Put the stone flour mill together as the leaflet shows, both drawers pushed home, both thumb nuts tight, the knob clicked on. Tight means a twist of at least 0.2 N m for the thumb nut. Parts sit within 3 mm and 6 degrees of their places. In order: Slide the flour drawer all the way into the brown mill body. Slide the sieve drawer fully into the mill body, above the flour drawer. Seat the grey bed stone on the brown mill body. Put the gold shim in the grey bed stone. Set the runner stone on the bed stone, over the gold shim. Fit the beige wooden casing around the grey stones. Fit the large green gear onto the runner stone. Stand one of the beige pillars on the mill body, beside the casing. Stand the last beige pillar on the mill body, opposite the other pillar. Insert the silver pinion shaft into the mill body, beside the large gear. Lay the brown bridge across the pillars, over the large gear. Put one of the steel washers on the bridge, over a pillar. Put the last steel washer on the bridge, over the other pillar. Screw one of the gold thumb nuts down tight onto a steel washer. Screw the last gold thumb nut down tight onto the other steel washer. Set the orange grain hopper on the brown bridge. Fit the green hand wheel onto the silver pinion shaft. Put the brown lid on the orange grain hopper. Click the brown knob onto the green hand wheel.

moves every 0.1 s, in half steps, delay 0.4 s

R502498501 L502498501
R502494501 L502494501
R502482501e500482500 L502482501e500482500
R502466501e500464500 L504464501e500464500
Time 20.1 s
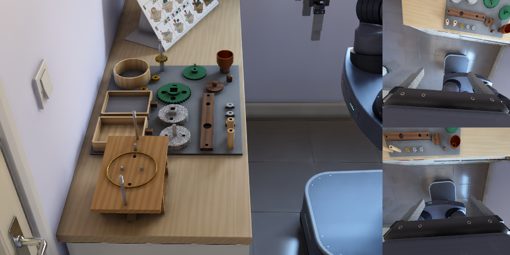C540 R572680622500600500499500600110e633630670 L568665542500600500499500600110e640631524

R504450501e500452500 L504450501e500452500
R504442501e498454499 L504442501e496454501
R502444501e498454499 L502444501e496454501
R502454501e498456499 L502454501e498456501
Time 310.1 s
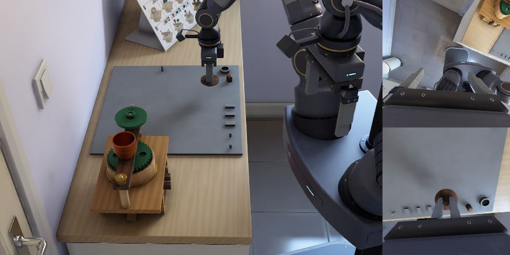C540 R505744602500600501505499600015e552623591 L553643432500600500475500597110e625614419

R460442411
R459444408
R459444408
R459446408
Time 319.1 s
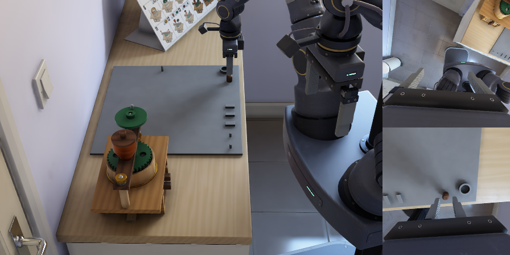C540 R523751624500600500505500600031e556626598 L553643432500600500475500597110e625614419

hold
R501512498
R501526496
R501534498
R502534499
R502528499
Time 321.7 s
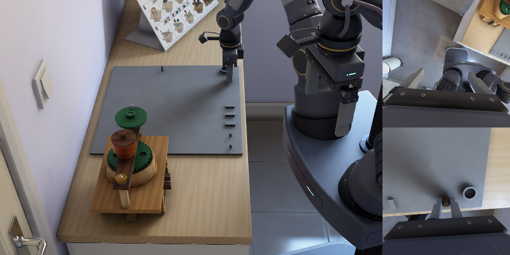C540 R523759623500600500505500600019e553631602 L553643432500600500475500597110e625614419

R442436416500462500500
R442438414498460499500
R440440413498460499500
R442444416500462500500
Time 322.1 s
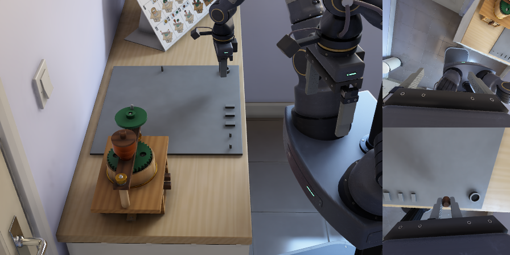C540 R517748614500600500490500599019e555624594 L553643432500600500475500597110e625614419

R438446413499462502500
R438448413498460501500
R440448413498460499500
R440450413500460500500
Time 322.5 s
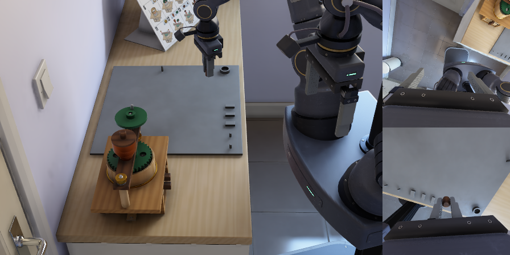C540 R504734595500600500460500592019e557619586 L553643432500600500475500597110e625614419

R439450411500460500500
R438450408500458500500e458516502
R439452411500458500500
R439454411499458502500
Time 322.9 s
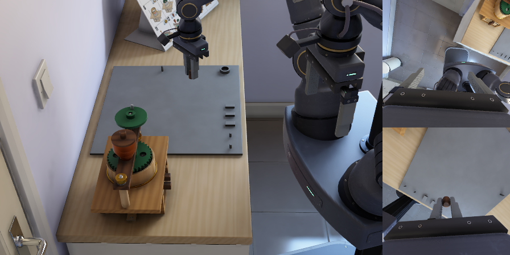C540 R491723577500600500436500577019e554618584 L553643432500600500475500597110e625614419

R438456408498456501500
R436458408499456502500
R437460410500458500500
R438464408500458500500
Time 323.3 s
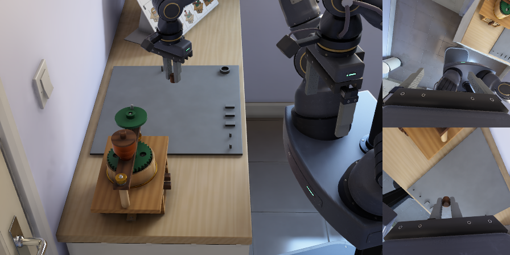C540 R478713559500600500416500555019e546621583 L553643432500600500475500597110e625614419

R439470411500458500500
R446484421499464502500
R461500442499476502500
R479508466499488502500
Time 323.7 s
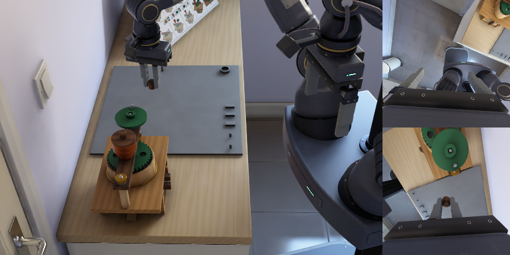C540 R466706542500600500405500530019e532626579 L553643431500600500475500597110e625614419

R492504485
R501500498
hold
hold
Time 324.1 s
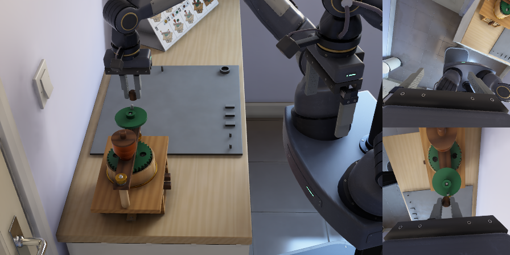C540 R455703525501600500400501505019e519633570 L553644431500600500475500597110e625614419

hold
R502498501500498500500
R503498503
hold
hold
